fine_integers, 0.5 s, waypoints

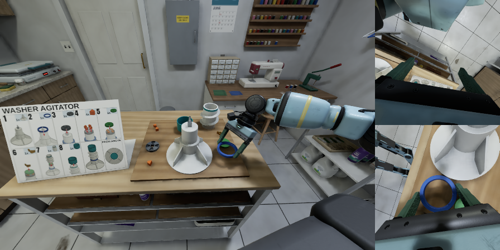R 483 -305 81, -11 48 -87, 97 24 1, 87. L 227 286 364, 0 0 -100, 0 100 0, 110. Base. Head -17 37. Camera 175 -26 490, 76 -24 -60, -30 -96 0
48260,-30540,8051,-16662,-21345,-4515,8656,22720,28632,36355,-2,31414,-6,11000,0,0,0,-3006,6492

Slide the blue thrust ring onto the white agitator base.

49115,-28790,24053,-16593,-21242,-4548,8169,22727,28644,36334,-3,31416,-3,11000,-2,5,0,-2999,6491
